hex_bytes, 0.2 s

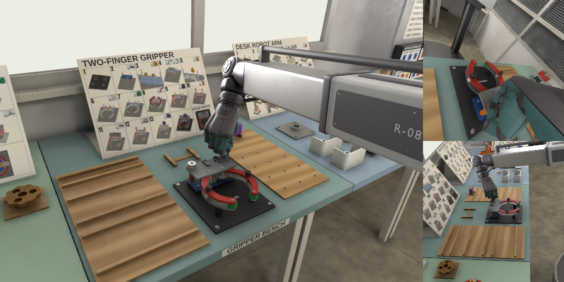R 57 444 737, 0 100 0, -37 0 -93, 1, tips 18 32 104, 19 62 104, 7 35 85, -8 31 77, -18 32 69. Base. Camera 510, 2 48 88, 100 -5 0

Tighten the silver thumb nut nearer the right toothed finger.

8067FC7FC8037FF955FFF8028267EF8017D77E48007F47E88017FE7EC8087FB7EB800800800
